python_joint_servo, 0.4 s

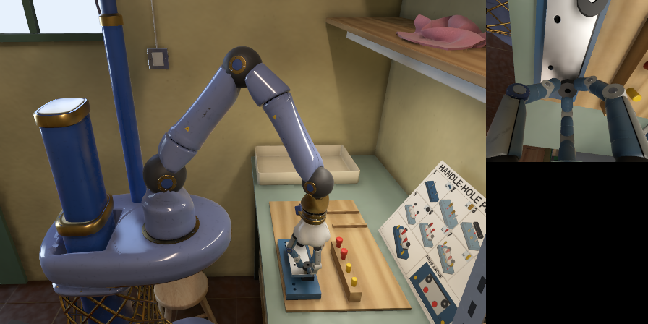R joints -14 33 -36 120 30 37 -24, 431 -115 76, -2 -1 -100, 95 -33 -1, 21, tips 0 -19 145, 17 10 145, -15 9 145. Torso joints 520. Base. Camera 229 -823 744, 4 89 -45, 100 -5 -1
arm.servo_j([-0.239, 0.572, -0.634, 2.096, 0.531, 0.652, -0.424])
arm.gripper.move(0.021)
arm.move_thumb(0.000, -0.019, 0.145)
arm.move_index(0.017, 0.010, 0.145)
arm.move_middle(-0.015, 0.009, 0.145)
torso.move(0.520)
base.move(0.000, 0.000, 0.000)

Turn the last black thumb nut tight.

arm.servo_j([-0.426, 0.668, -0.873, 2.107, 0.754, 0.734, 0.348])
arm.gripper.move(0.006)
arm.move_thumb(0.000, -0.003, 0.138)
arm.move_index(-0.004, -0.002, 0.133)
arm.move_middle(0.003, -0.002, 0.134)
